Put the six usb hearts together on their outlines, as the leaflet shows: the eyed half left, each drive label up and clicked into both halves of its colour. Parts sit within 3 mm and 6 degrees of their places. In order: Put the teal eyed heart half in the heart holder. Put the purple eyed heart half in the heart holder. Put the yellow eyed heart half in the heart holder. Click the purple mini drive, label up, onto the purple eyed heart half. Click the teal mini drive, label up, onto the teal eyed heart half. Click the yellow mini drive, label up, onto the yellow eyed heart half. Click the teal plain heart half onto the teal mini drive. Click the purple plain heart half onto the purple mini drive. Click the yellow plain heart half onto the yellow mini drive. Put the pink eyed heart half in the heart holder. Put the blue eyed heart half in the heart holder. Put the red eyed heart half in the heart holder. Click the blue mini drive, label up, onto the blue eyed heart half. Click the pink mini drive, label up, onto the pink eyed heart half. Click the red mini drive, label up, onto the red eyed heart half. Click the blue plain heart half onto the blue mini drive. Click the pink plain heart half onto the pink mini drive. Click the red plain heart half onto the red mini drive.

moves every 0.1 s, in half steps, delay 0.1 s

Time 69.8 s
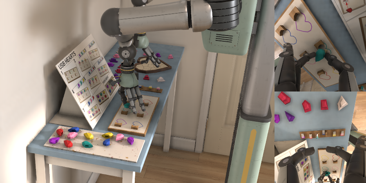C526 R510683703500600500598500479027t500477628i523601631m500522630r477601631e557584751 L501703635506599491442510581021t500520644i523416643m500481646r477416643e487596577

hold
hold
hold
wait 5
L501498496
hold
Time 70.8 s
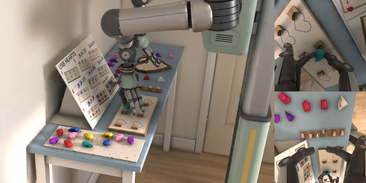C526 R510683703500600500598500479027t500477628i523601631m500522630r477601631e557584751 L501704635505600492442510581021t500520644i523416643m500481646r477416643e487596577

hold
hold
L500508498
L500516498500502500500
L502514498
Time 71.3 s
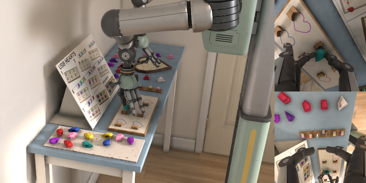C526 R510683703500600500598500479027t500477628i523601631m500522630r477601631e557584751 L501706634505599492443510581021t500520644i523416643m500481646r477416643e487597577

L500508498t500493498i500496498m500511496r500496498
Lt500497499i500499499m500504499r500499499
L502502498t500501500i500501500m500499500r500501500
Li500501501r500501501
Lt500501500i500503502m500499500r500503502
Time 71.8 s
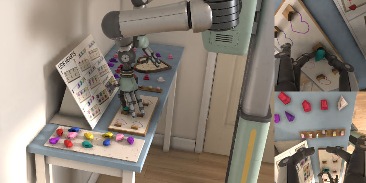C526 R510683703500600500598500479027t500477628i523601631m500522630r477601631e557584751 L500708634505599492443510582024t500521645i523416643m500480646r477416643e488598577

Lt500501500m500499500
Lt500503500i500497498m500497500r500497498
Lt500504500m500497500
Lt500503500i500494496r500494496
Li500490493m500498500r500490493
